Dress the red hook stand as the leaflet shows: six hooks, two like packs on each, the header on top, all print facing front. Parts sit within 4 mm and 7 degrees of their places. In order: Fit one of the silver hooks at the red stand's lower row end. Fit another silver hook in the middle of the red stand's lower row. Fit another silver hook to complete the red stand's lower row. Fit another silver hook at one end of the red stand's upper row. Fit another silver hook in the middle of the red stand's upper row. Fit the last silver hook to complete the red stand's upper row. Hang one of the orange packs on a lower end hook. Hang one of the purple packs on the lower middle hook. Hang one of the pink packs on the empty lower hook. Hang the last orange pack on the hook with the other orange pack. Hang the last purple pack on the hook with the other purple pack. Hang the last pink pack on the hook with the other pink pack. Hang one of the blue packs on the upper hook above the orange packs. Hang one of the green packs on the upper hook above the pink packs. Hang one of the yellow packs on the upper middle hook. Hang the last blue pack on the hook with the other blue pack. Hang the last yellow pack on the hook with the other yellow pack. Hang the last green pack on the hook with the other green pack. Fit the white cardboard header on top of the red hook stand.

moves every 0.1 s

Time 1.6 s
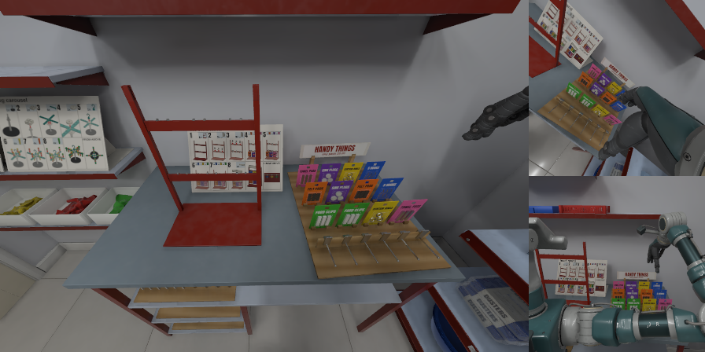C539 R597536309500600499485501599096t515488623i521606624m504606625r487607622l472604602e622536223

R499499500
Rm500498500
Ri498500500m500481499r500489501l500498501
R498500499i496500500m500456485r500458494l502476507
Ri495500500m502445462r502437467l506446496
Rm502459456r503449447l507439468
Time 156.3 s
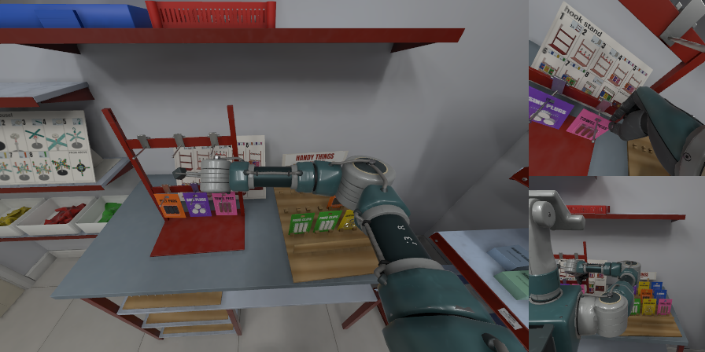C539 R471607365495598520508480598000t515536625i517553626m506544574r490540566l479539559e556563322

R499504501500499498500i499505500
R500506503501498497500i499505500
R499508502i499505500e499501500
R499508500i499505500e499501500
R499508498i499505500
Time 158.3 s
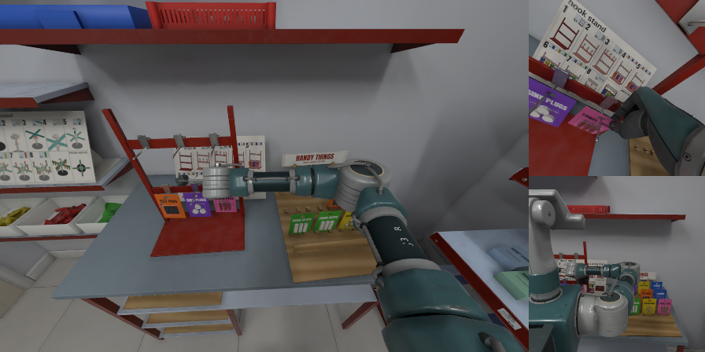C539 R471612366497598521505479598000t515538625i517550625m506544570r490540563l479539556e555565322

Rm500500497r500500497l500500498
hold
Rm500500497r500501498l500500498
R500499499
R500498499
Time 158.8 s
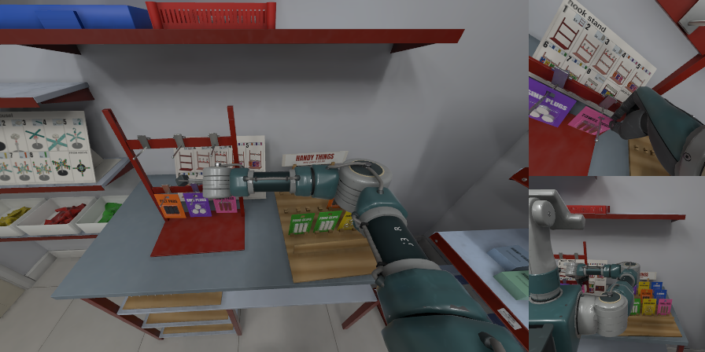C539 R472612366497598521505479598000t515538624i517551625m506544565r490541559l479540553e555565322

Rm500501499r500501498l500501499
hold
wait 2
R499499498
hold
hold
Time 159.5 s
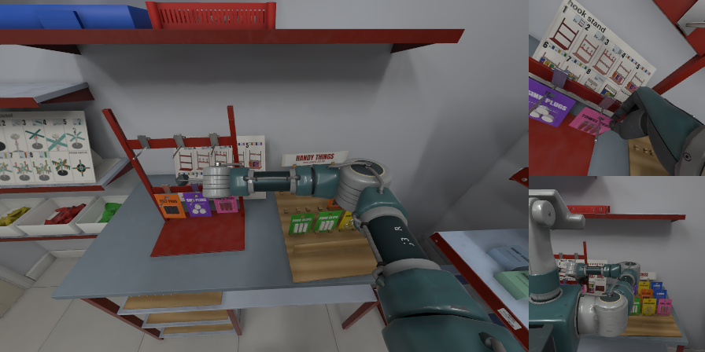C539 R472612366497598521505479598000t515538624i517551625m506545565r490541558l478541552e556565322

hold
R498499500499499499500
R498499502499498499500
R497499503499497500500
R498500502499496500500
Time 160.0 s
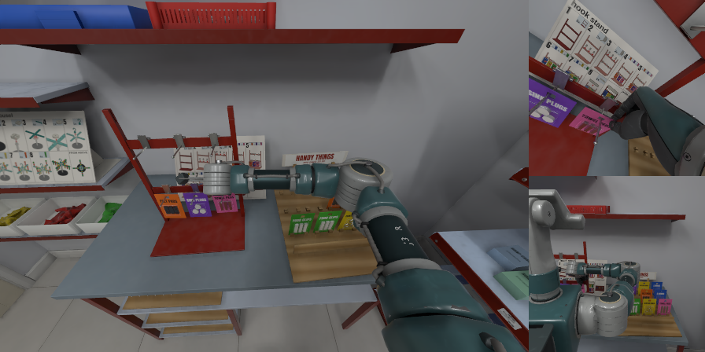C539 R471612367497598519502481598000t515538624i517551625m506545565r490541558l478541552e556565322

R498500502499497499500
R498499502499497499500
hold
hold
hold
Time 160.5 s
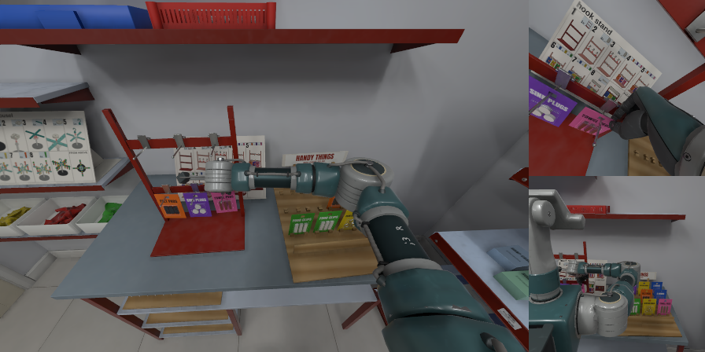C539 R471612368498598518498482598000t515538624i517551625m506545565r490541558l478541552e556564322

hold
hold
Rt501504499i501496499
R499499499t499500500i500499500
R499498499t500499500i500501500
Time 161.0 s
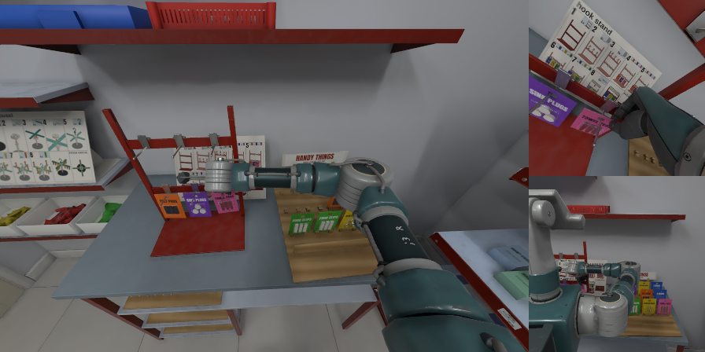C539 R471612368498598518499482598000t514537625i517551626m506545565r490541558l478541552e556564322

R499497499t500498500i500501500
R499495499t501498500i500503500
R499493498i499505500
R499489498t500499499i499506500
R499488497i499507499
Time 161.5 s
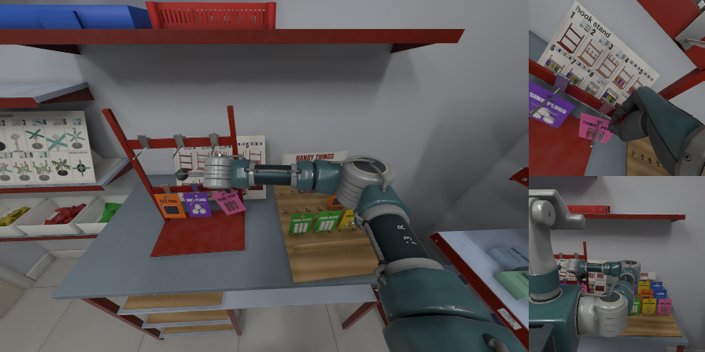C539 R471608368498598518499482598000t515534624i516553626m506545565r490541557l478541552e556563322

R500489491t500500499i499506499m500500502r500500501l500500501
R503491483t500502500i499504500m500501503r500498503e506492500
R514492475m500499506r500499506l501497503
R526494472i500500501m500499505l501498505
R541497483m500500503r500500504
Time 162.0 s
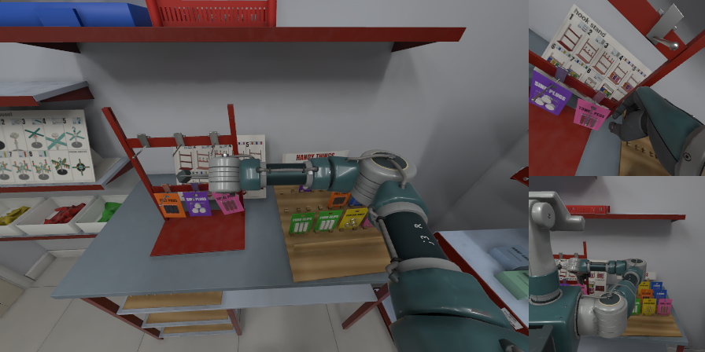C539 R479603358497598519498481598000t515536624i516558626m506544571r490540563l479539556e563559321

R550500498500500500500m500500502
R555502508m500500502r500500502l500500502e553500480
R554502510m500500502e550498477
R553502511501500499500m500500502e546499475
R553503512e544503472
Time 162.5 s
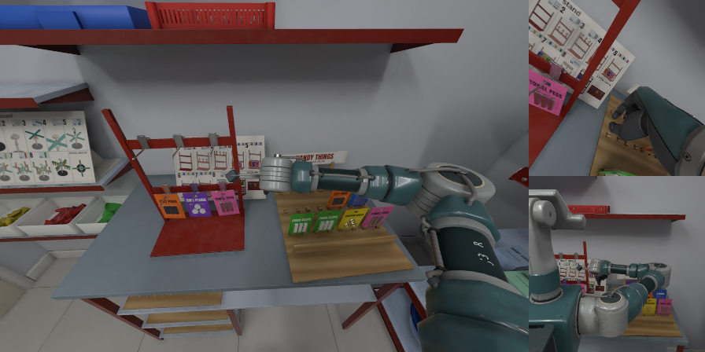C539 R507605363498598519498481598000t515536624i516557626m506544573r490540566l479539559e588560310

R554501513501500499500e542500470
R554501513
R553502513501500500500
R553501513502500500500
R553502513
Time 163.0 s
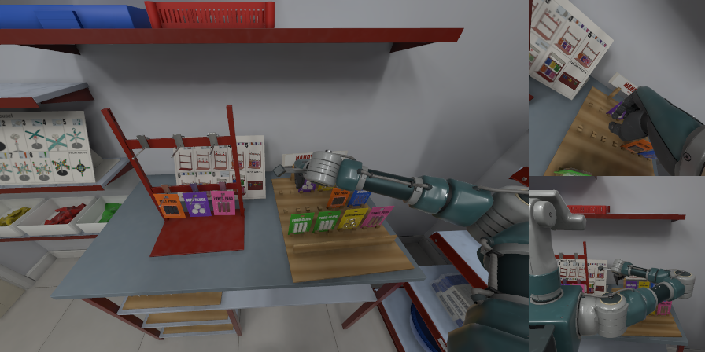C539 R535606371498598521498479598000t515536624i516557626m506544574r490540566l479539559e607561294

R553503513501500499500e524498470
R553502513
R553502513501500499500
R553503513501500500500
R554503513
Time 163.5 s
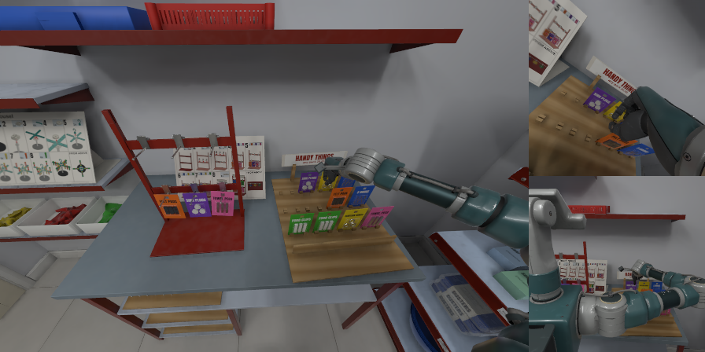C539 R563608379499598522498478598000t515536624i516557626m506544574r490540566l479539559e616561280

R553504513501500500500
R552507513
R547512512
R539517510
R523519505
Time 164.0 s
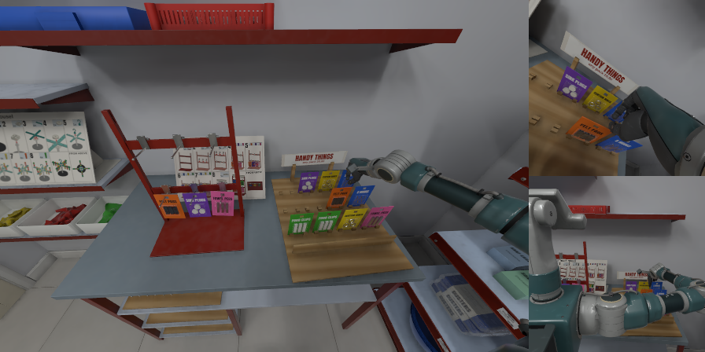C539 R587615385499598522497478598000t515536624i516557626m506544574r490540566l479539559e619562273

R508517501
R500510498
hold
hold
hold
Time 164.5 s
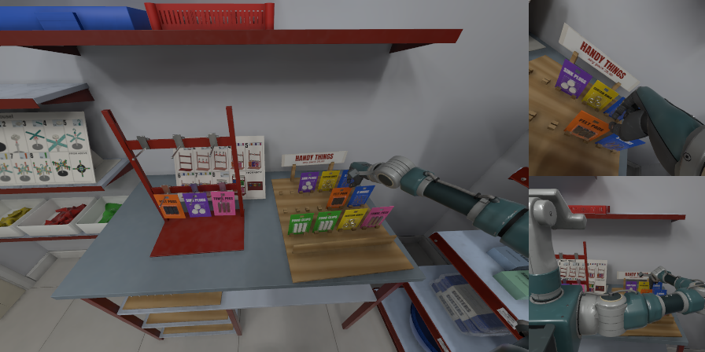C539 R588619385499597522498478597000t515536624i516557626m506544574r490540566l479539559e619563273

hold
hold
hold
hold
hold
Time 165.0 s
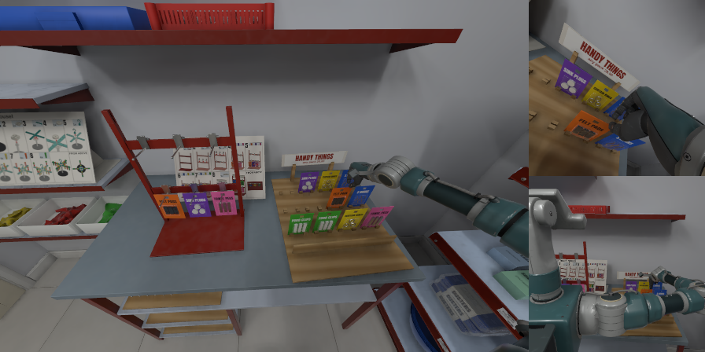C539 R588619385499598522498478597000t515536624i516557626m506544574r490540566l479539559e619563273

hold
hold
R499505498t500499500i500502500
R499510498e499500503
R499513498e499499503
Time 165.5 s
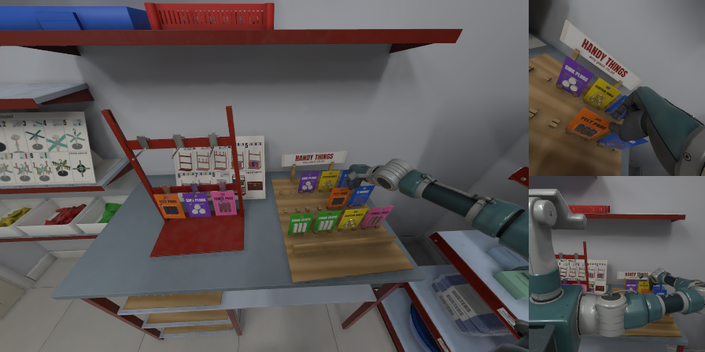C539 R588622385499598522498478598001t515535624i516559626m506544574r490540566l479539559e619563274

R499511499t500499500
R499507498
hold
hold
hold
Rt500505500i500495500
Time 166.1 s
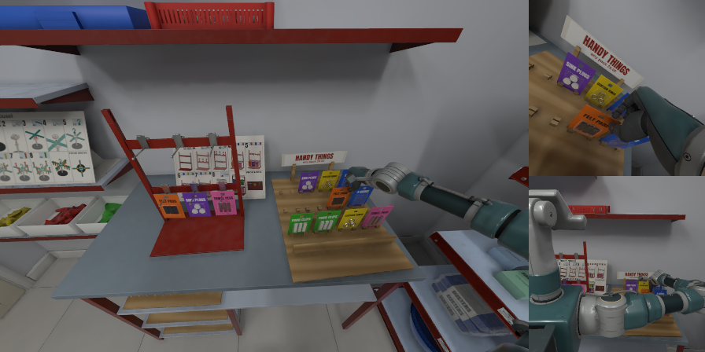C539 R588624385499597522498478597002t515535624i516559626m506544574r490540566l479539559e619563274

hold
Rt500505500i500494500
Rt500505500i501495499
R498496499t500502500
R498492499t501504498i501494498m500499499r500500499
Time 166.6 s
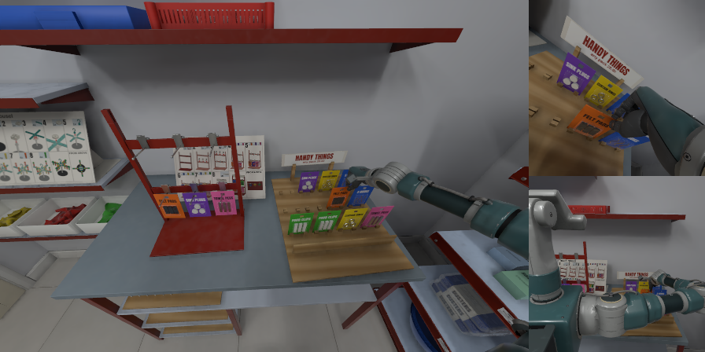C539 R588623385499598522497478597000t515539625i516554626m506544574r490540566l479539559e619563274

R499487499t501507497i501492497m500500497r500500497l501501498
R499484498
R499483498t501508498i501492498m500500497r500500497l501500497
R499484498m500500497r500500497l500500498
R498488499m500500497l500500498
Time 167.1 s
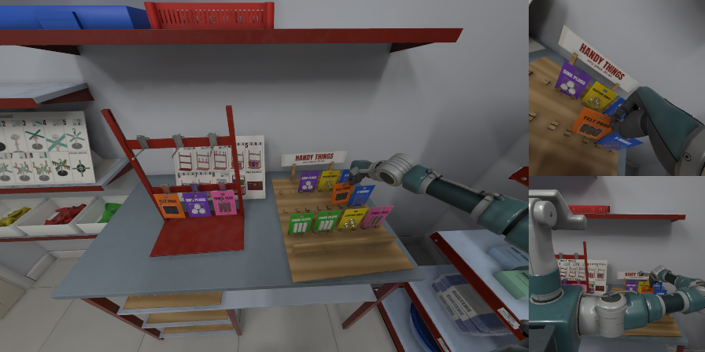C539 R588616385499597522498478597000t515540624i516552626m506544569r490540561l479539556e620562273

R498493499m500500497r500500497l500500498
hold
Rm500500497r500501498l500501498
hold
R495499497
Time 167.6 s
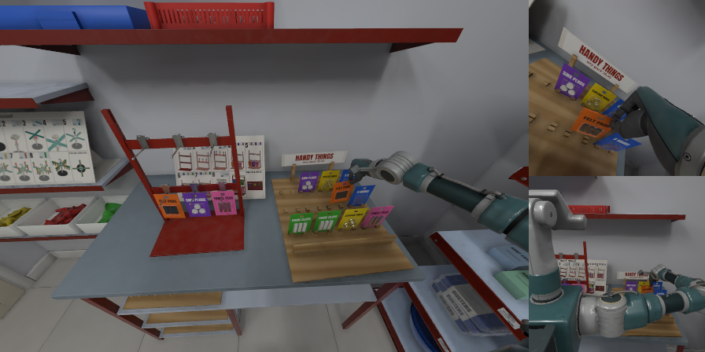C539 R588615385499597522498478597000t515539625i516552626m506544565r491541558l479540553e620562273

R487498496m500501499r499501499l500501499
R473497493
R459496489
R449495486
R446494484
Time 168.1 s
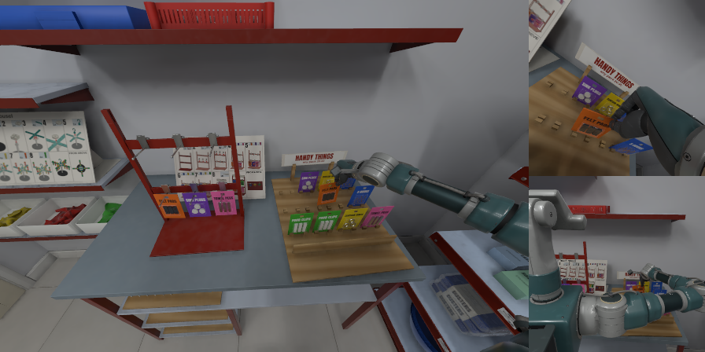C539 R570613380499597523498477597000t515539625i516552626m506545565r490542558l478541552e619562275

R445495483499500500500e492498516
R445495482499500501500
R445494482499500501500
R446495481499500501500
R446495481499500501500
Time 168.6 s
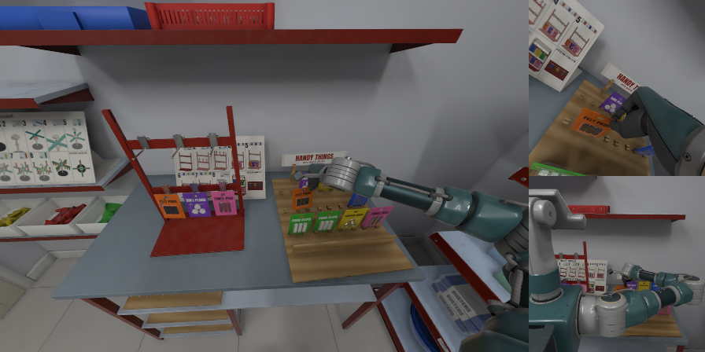C539 R542611371498598521498479598000t515539625i516552626m506545565r490542558l478541552e613563286

R447495480499500501500e480501526
R447495479499500501500e478497527
R447495479499500502500
R447495478499501502500
R448496477498501501500
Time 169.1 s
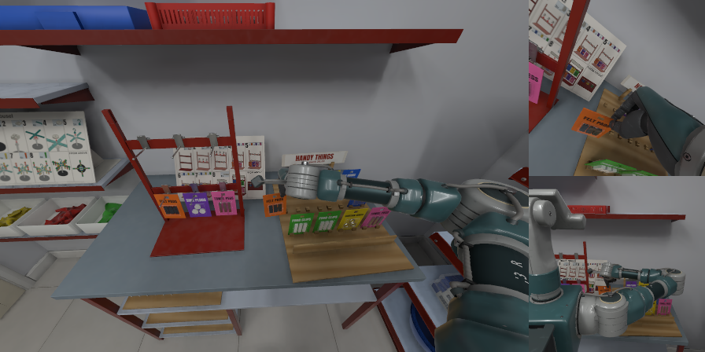C539 R515608361495598520500480598000t515539625i516552626m506545565r490542558l478541552e600563300

R448496476498500501500e465501528
R448498476499500502500e460499527
R448498476499501502500
R448499476
R447499478499500501500
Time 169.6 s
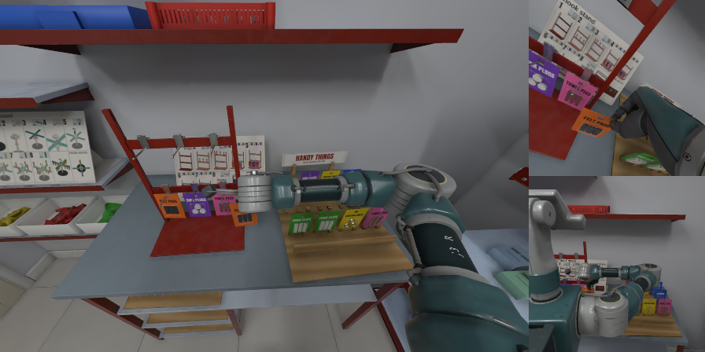C539 R488607348493598518501482598000t515539625i516552626m506545565r490542558l478541552e578564315

R446500481499500501500e447504518
R445500483499500502500e447501515
R445500485e444502511
R445501487500501501500e443504507
R444500490t502509497i501494498r500501499e443503503
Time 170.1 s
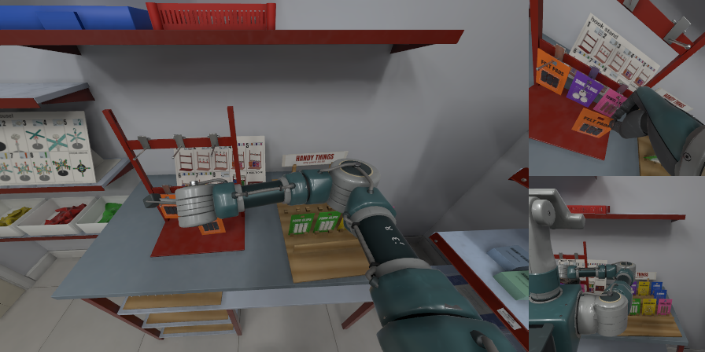C539 R460609341491598517503484599000t515539625i516552626m506545565r490542558l478541552e550566322

R444502491500500501500e446500500
R444502492
R444501493500500501500
R444501495
R450503502e455501487
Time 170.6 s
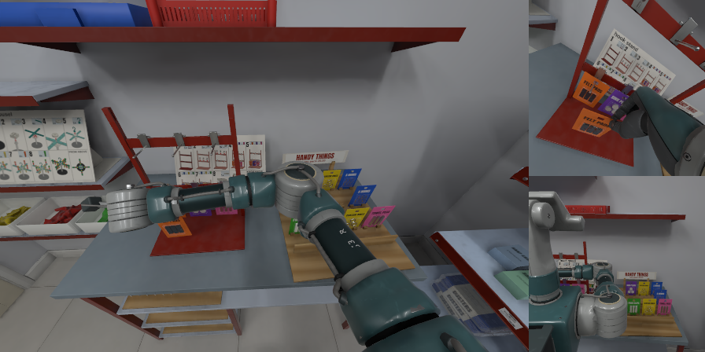C539 R431608338490598516503484599000t515539625i517551626m506545565r490542557l478541552e521565320

R460502512e465499488
R474502519e479497492
R489502519e490501496
R499500514e498502499
R501500506e500501500
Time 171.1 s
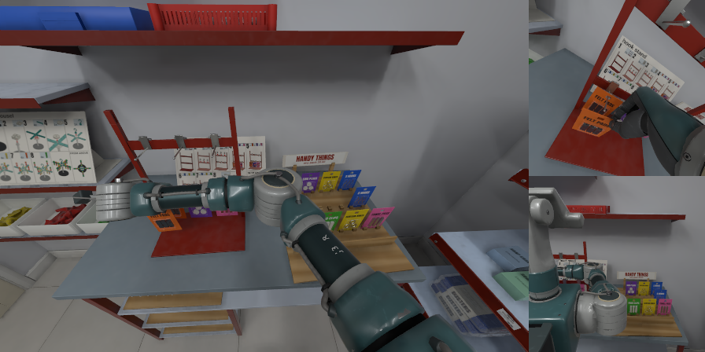C539 R422611346490598516503484599000t515539625i517551626m506545565r490542557l478541552e511567316

R501500501
hold
hold
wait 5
R501500499
R502500499
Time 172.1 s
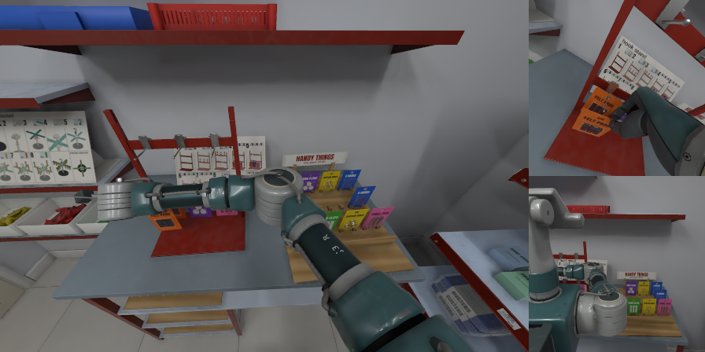C539 R422611346490598516503484599000t515539625i517551626m506545565r490542557l478541552e511566316

hold
hold
hold
R501499504499500501500
R502499509497500502500
R502499513
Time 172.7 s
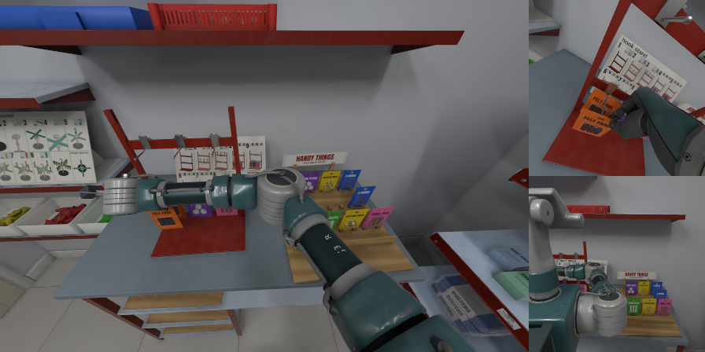C539 R423611349488598514503487599000t515539625i517551626m506545565r490542557l478541552e512567317

R501499514
R499500515
R498501516
R498502515
R500502511
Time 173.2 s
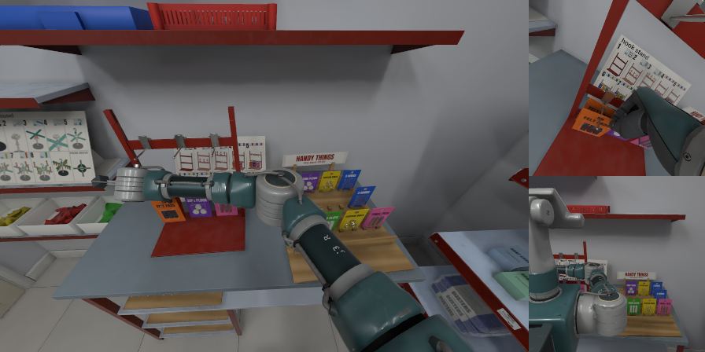C539 R422611357488598513503487599000t515539625i517551626m506545565r490542557l478541552e511567316

R500501505
hold
R500499499
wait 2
Rt501505498i500498499
R500498499t500499500i500501500
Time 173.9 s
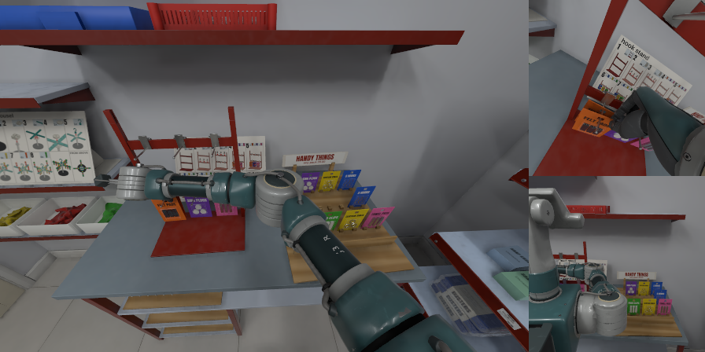C539 R422612358488598514503487599000t515539625i517551626m506545565r490542557l478541552e511567316

hold
R500497499t500499500i499503501
R500495498t500499500i499504501
R501492498t500498500i499505501
R501490498t500497499i499505500
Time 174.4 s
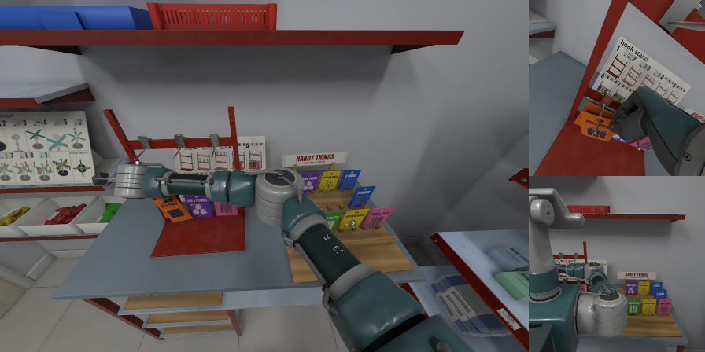C539 R422610358488598514503487599000t515536625i516552626m506545565r490542557l478541552e511566316

R501488498t500499499i499506500m500499502r500500502l500500502e500490501
R501489492t500501500i499506500m500499505r500497503l500500503e501492501
R503490483i499506500m500499507r500498506l500500503e505495502
R513492474t500502500i499505500m500500506r500499505l501497504
R527494471i499505500m500500504r500500504l501498503
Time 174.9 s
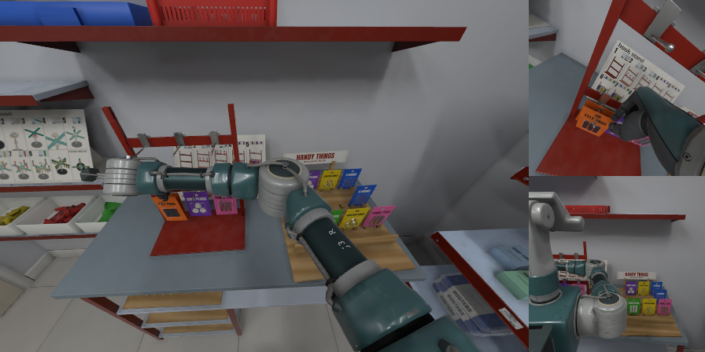C539 R424603352488598514503486599000t515536625i516554626m506544571r490540562l478540556e514561317

R542494480i499505500m500500503l501499503
R552497493i499505500r500500502l500500502
R557499503500500499500i499505500e554499510
R557501507i499505500e553500506
R555501508500500498500i499505500r500500501e554500503
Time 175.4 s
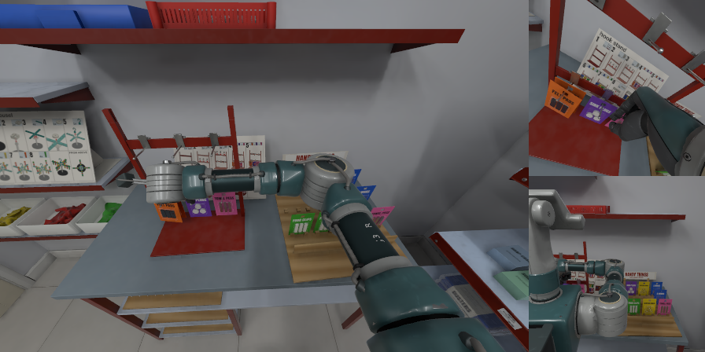C539 R449603349488598515503486599000t515537624i516554626m506544574r490540566l478539559e539563322

R554503509500499498500i499505500e553501499
R554501511501499498500i499505500e553501495
R554501513502500498500i499504500e552499492
R552504515502500497500i499504500e551501489
R551503518501499497500i499504500e548501487
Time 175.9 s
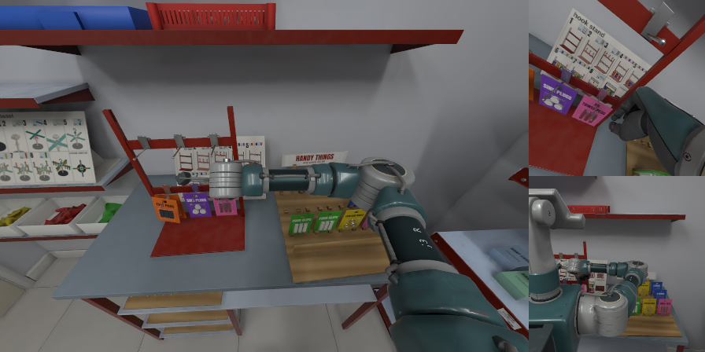C539 R478605356491598517502483599000t515537624i516554626m506544574r490540566l478539559e566564320

R549501522501499498500i499505500e546499484
R549504524501500498500i499505500e540502483
R547501527502500498500i499505500e537499482
R546503528502499497500i499505500e533501482
R545502529502499497500i499505500e528500483
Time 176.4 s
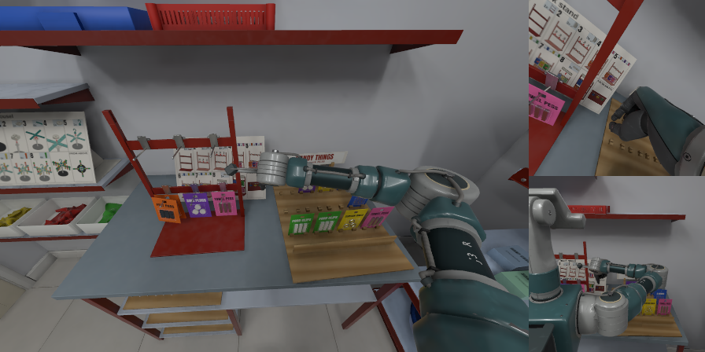C539 R503606370495598519499481598000t515537624i516554626m506544574r490540566l478539559e587563311

R545502530502500498500i499505500e526501483
R545502531502500498500i499505500e523500484
R545503530i499505500e520501485
R545502530502500499500i499505500e516501487
R545502530502500499500i499505500e513501489
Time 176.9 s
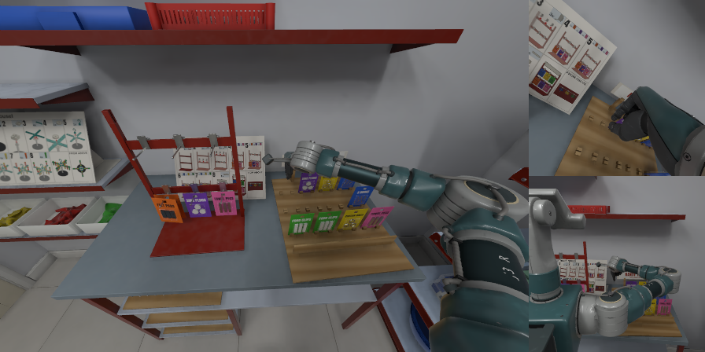C539 R527608387498598521498479598000t515537624i516554626m506544574r490540566l478539559e597564303

R545503531i499504500e510501491
R545503531501499499500i499504500e508500493
R544504531i499504500e503500498
R543506530501500499500i499505500
R539511527i499505500
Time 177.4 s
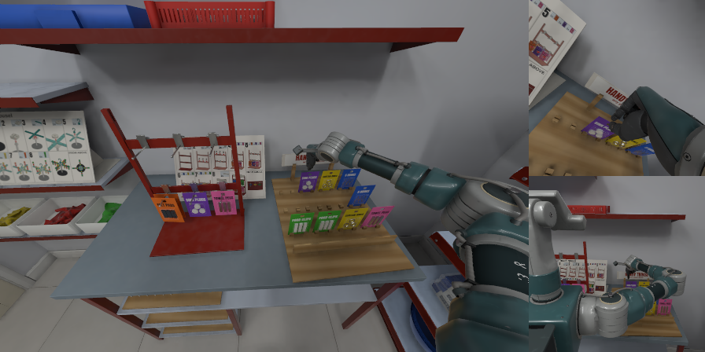C539 R551609404499598522497478598000t515537624i516553626m506544574r490540566l478539559e600563300

R533517522i499505500
R520519513i499505500
R507516504i499505500
R499509499i499505500
Ri499505500
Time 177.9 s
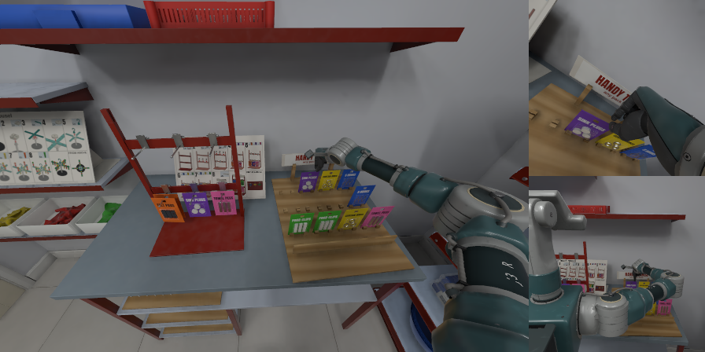C539 R561618410499598522497478597000t515537624i516554626m506544574r490540566l478539559e599566301

Ri499505500
Ri499505500
R499500499i499505500
Ri499504500
Ri499504500
Ri499504500
R499499498i499505500
Ri499505500
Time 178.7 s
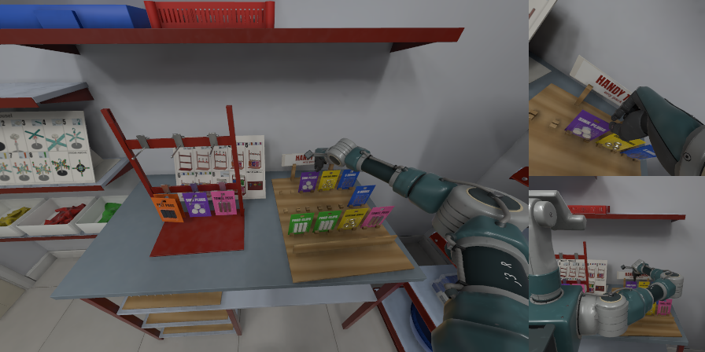C539 R560618410499597522497478597000t515537624i516554626m506544574r490540566l478539559e599566301

Ri499505500
Ri499505500
R498499498i499505500
Ri499505500
Ri499505500
Ri499505500
Ri499505500
Ri499505500
Ri499505500
Ri499504500
Ri499504500
Ri499504500
Ri499505500
Ri499505500
Ri499505500
Ri499505500
Ri499505500
Ri499505500
Ri499505500
R497498498i499504500
R491496493i499505500
R483494487i499505500
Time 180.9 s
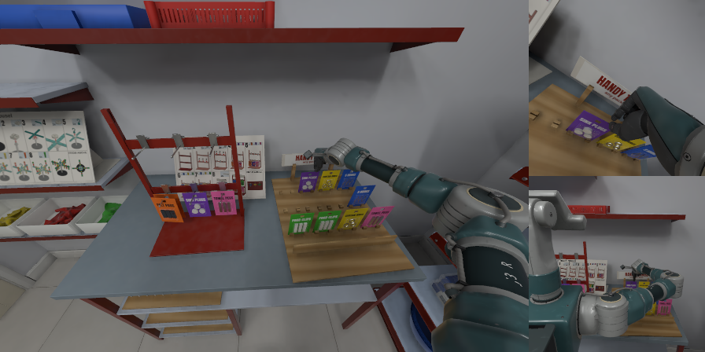C539 R559618409499597522497478597000t515537624i516554626m506544574r490540566l478539559e599566300

R471491478i499505500e502495499
R459489471i499505500
R453489467i499505500
R452491466500501500500i499505500
R452492467499501501500i499505500
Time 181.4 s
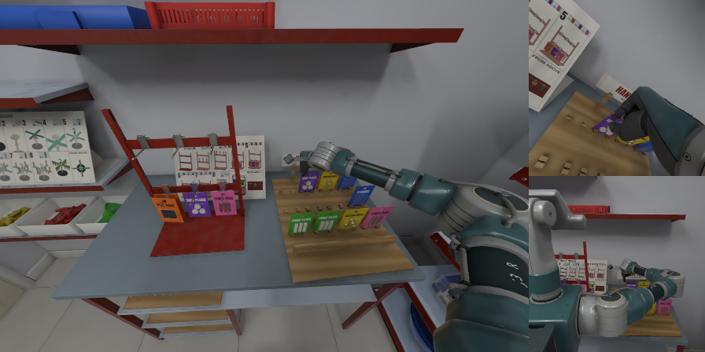C539 R539613396500597523498477597000t515537624i516554626m506544574r490540566l478539559e600565300

R451493466499501501500i499505500e487498511
R451493466499502500500i499505500e483496514
R451492466499502500500i499505500e481498515
R451493466499502501500i499505500e476501517
R451493467499502501500i499505500e473499518
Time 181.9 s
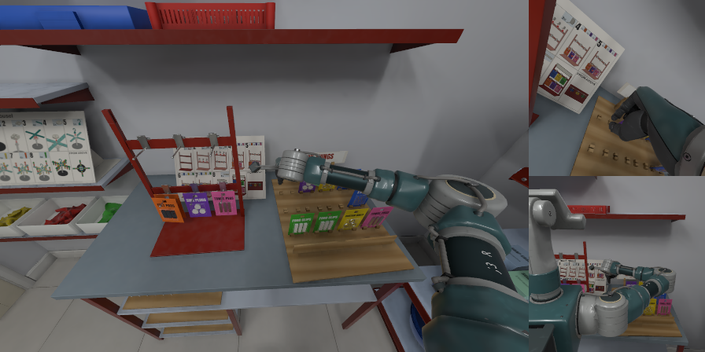C539 R515609378499598522501478598000t515537624i516554626m506544574r490540566l478539559e591565307

R451493467498503501500i499505500
R450493467498503500500i499505500
R450493468499503500500i499505500
R449493469499502501500i499505500e456497518
R448492472499502501500i499505500
